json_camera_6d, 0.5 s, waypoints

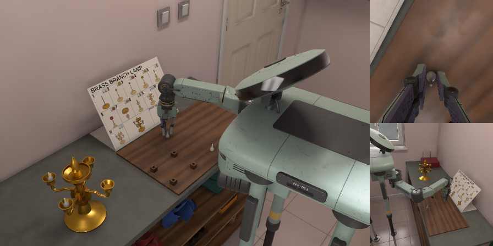R -79 33 1706, -2 80 60, 99 8 -7, 17. Base. Camera 1903, 2 -81 -59
{"arm": {"position": [-0.079, 0.033, 1.706], "rotation": [0.105, -0.591, 0.800, 0.994, 0.077, -0.074], "gripper": 0.017}, "base": [0.000, 0.000, 0.000]}

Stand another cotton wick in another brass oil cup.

{"arm": {"position": [-0.079, 0.033, 1.706], "rotation": [0.104, -0.591, 0.800, 0.994, 0.076, -0.073], "gripper": 0.000}, "base": [0.000, 0.000, 0.000]}
